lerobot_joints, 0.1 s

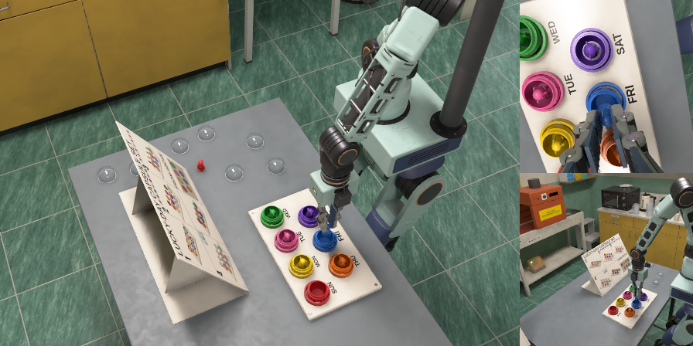R joints -76 26 -42 140 41 26 89, 274 188 902, 0 -1 -100, -100 -1 0, 14. Torso joints 397. Base. Camera 786 894 2160, -27 -57 -78, -90 43 0
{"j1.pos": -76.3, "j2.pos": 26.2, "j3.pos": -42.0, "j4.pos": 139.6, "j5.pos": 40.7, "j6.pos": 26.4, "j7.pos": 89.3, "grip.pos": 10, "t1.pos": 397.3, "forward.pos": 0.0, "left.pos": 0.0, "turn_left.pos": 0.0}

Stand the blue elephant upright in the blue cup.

{"j1.pos": -75.9, "j2.pos": 26.2, "j3.pos": -41.8, "j4.pos": 139.5, "j5.pos": 40.7, "j6.pos": 26.4, "j7.pos": 88.9, "grip.pos": 6, "t1.pos": 397.4, "forward.pos": -0.1, "left.pos": 0.0, "turn_left.pos": 0.0}
